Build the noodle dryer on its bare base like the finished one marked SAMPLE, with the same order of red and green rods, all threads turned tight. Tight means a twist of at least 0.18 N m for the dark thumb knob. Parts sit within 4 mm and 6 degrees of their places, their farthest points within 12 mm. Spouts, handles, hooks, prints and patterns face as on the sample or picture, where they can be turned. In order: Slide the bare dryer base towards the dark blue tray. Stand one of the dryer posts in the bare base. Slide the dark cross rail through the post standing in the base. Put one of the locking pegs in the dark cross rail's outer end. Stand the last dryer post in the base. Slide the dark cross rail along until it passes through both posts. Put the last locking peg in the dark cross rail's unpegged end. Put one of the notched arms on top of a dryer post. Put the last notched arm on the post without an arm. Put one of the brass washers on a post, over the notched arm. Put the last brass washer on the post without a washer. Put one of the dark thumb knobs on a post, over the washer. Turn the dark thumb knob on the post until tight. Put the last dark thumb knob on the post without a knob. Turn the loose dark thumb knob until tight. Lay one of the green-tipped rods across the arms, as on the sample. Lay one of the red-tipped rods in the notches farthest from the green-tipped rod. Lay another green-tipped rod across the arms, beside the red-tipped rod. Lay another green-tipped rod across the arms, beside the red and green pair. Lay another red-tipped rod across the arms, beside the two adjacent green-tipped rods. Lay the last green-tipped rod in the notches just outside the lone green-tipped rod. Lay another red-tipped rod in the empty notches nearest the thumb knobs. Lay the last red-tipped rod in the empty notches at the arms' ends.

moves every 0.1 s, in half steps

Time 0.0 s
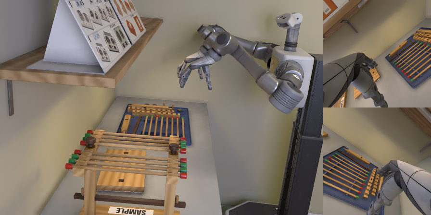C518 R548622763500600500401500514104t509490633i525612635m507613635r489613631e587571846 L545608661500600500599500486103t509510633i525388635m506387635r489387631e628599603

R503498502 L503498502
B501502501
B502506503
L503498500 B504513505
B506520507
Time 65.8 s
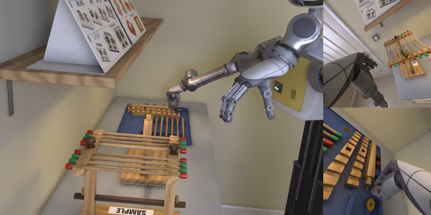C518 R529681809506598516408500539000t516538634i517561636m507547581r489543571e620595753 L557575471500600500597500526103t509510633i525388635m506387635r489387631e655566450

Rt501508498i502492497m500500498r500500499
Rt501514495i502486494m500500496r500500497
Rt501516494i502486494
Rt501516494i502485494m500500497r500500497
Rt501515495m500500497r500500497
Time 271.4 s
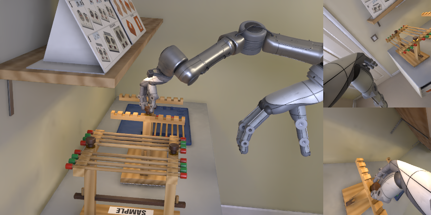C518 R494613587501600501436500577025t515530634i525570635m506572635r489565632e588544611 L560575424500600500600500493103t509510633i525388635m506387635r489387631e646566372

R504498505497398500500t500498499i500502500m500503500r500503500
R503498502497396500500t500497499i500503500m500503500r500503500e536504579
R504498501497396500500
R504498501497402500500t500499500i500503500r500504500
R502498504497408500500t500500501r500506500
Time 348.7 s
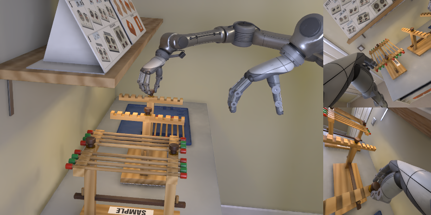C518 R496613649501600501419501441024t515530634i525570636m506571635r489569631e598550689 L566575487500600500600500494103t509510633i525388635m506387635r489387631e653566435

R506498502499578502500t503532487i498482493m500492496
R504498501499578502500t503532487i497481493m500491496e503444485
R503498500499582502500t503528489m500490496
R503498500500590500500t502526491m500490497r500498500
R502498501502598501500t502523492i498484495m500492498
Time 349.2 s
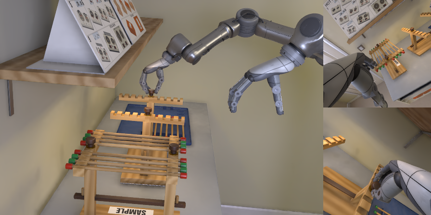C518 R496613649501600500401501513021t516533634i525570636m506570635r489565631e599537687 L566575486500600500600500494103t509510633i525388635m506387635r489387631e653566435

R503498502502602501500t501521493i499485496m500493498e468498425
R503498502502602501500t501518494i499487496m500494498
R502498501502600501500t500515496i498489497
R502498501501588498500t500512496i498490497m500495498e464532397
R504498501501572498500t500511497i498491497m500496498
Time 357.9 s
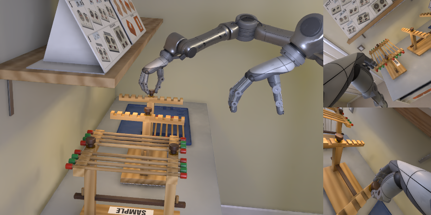C518 R496613649501600500404501471022t516533634i525571636m506570635r489567631e600542691 L566575487500600500600500494103t509510633i525388635m506387635r489387631e653566435

R500498500502594501500t502525491i498485495
R502498501502600501500t502524492i498484495r500498500
R502498501500604503500t502523492i499485495
R502498501502604501500t502522493i499486496
R502498501502600501500t501520493i498487496m500492497e461516397
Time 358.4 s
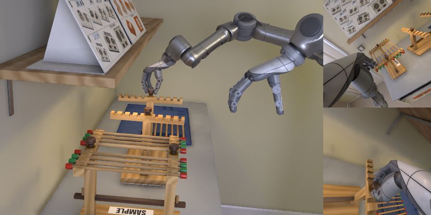C518 R496613649500600499418500557021t516534634i526571635m507570635r489565631e594542679 L566575486500600500600500494103t509510633i525388635m506387635r489387631e653566435

R504498501503588500500t501519494m500493498
R504498501503570500500t501518494i498488497
R506498502501548498500t501517495
R505498504t501516495i499489497
Rt501513496i499491497m499494498
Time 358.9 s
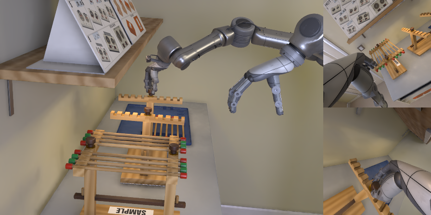C518 R495613648500600500458500591021t516533634i525571636m507570635r489565631e589546662 L566575486500600500600500494103t509510633i525388635m506387635r489387631e653566435

Rt500509497i499493498m499496498
Rt500509498
Rt500510497
Rt500509498i499495499m500497499
R505498504502494501500t500503500i500498500m500499500
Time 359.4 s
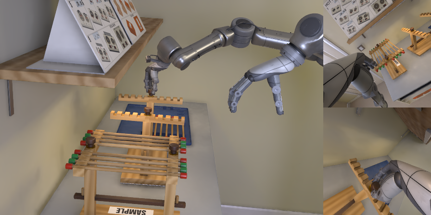C518 R496613648500600500458500591022t516532634i525571635m506570635r489565631e589546661 L566575486500600500600500494103t509510633i525388635m506387635r489387631e653566435

R505498504502480501500t500499500i500501500m500501500
R505498504500448500500r500501500e514482552
R505498504498416499500i500501500m500501500r500502500
R504498505498398499500t500499500i500501500m500501500r500502500
R505498504497392500500t500497500i500503500m500503500r500504500e534496589
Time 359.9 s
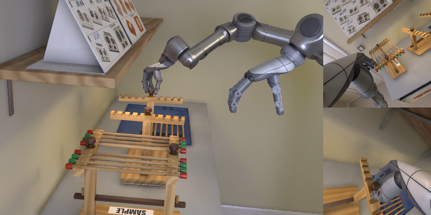C518 R496613649501600501417500556026t515530634i525573636m506571635r489566631e594542678 L566575487500600500600500494103t509510633i525388635m506387635r489387631e653566435

R503498502497392500500m500503500r500503500
R504498501497394500500i500501500
R503496500497404500500t500499500r500504500
R502496501497414500500t500499500r500506500
R500496503499418502500
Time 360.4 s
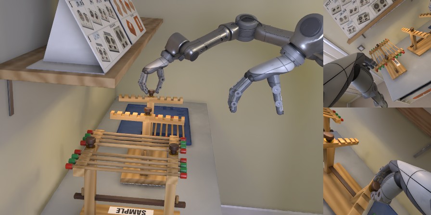C518 R496613648501600501404501471031t515528634i525575636m506574635r489572631e600544691 L566575486500600500600500494103t509510633i525388635m506387635r489387631e653566435

R500498503499418502500
R503498502497422500500
R504498501498432499500
R504500501498452499500
R506500499
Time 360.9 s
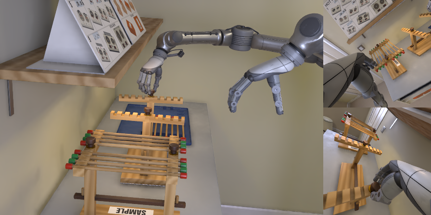C518 R495613649500600500440500420031t515527634i525575636m506574635r489575631e595556685 L566575487500600500600500494103t509510633i525388635m506387635r489387631e653566435

hold
R506496502500500500500
hold
hold
R504498501500516500500t501503500i500495500m501497500r500497500e502490507
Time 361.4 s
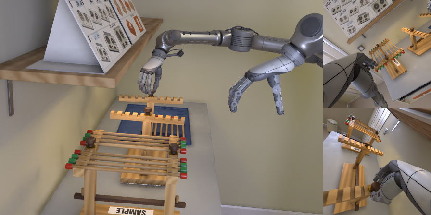C518 R496613649500600500442500419031t515527634i525575636m506574635r489575631e595556684 L566575487500600500600500494103t509510633i525388635m506387635r489387631e653566435

R504498501500534500500t501505500i500494500m501495500r500495500
R505496504500556500500i500494500m500495500r500495500
R508498503500570500500t500503499i499497499m500499499r500495500e519446524
R506498502500578503500t501516496i498491497m500497499r500495500e511436505
R504498501500580503500t503527490i498485494m500494497
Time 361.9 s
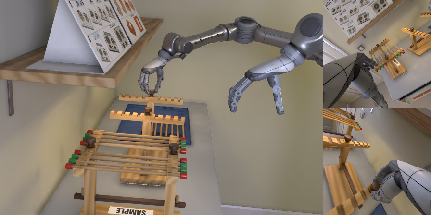C518 R496613649501600501409501458023t515531634i525570636m507570635r489567631e599544691 L566575487500600500600500494103t509510633i525388635m506387635r489387631e653566435

R504498498499586502500t503530489i498482494m499493497e497484488
R503498500500594500500t503528490i498481494m499491497r500499500
R502498501502600501500t502526490r500498500
R502498501502604501500t502524491i497482494m500492497
R502498501502604501500t501521493i497486495m500494498e462512410
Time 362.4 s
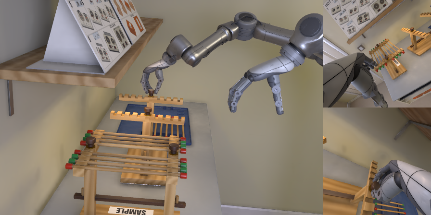C518 R496613649500600499409501541020t516533634i526569636m506569635r489564631e596541683 L566575487500600500600500494103t509510633i525388635m506387635r489387631e653566435

R502498501502600501500t501517495i498488496m500495498
R503498502503588500500t500515496i498489497m500496499
R503498502503570500500t500513496i499490497
R506498502501548498500t500512497m500497499e482526427
Rt500511497
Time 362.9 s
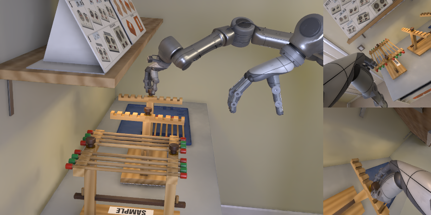C518 R495613648500600500456500590021t516532634i526570636m506569635r489564631e589546663 L566575486500600500600500494103t509510633i525388635m506387635r489387631e653566435

Rt500512497
Rt500512497
R505498504502502501500t500513496
R503498502t500513496
R503498502500500500500t500513496
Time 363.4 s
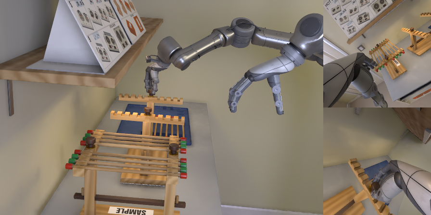C518 R496613648500600500459499591022t515532634i526569636m506569635r489564631e589546661 L566575487500600500600500494103t509510633i525388635m506387635r489387631e653566435

Rt500514496i498490497m500496498
Rt500516495i498488496
R505498504500496500500t500508498i499494498m500498499
R503498502500488500500t500499500i501500500m500500501
R503498502500466500500i500501500m500501500r500501500
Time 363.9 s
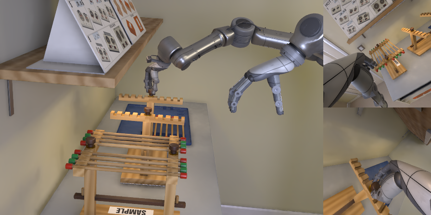C518 R496613649500600500455500589023t515531634i526570636m506569635r489564631e589546663 L566575486500600500600500494103t509510633i525388635m506387635r489387631e653566435

R503498502500432500500i500501500m500501500e519480569
R505498504500406500500t500499500i500501500m500502500r500502500
R505498504497394500500i500501500m500502500r500502500e535488595
R505498504497390500500t500497500i500503500m500504500r500504500
R503498502497392500500m500503500r500503500
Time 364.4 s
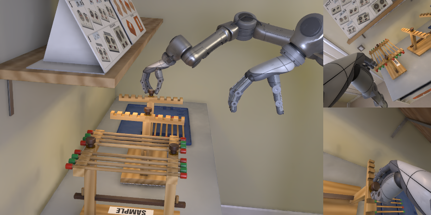C518 R496613649501600501408500540027t515529634i526572636m506572635r489566631e597541684 L566575487500600500600500494103t509510633i525388635m506387635r489387631e653566435

R503498502497398500500r500504500
R502498501497408500500i499501500r500506500
R502496501499416502500r500506500
R502496501499418502500
R503496502497420500500
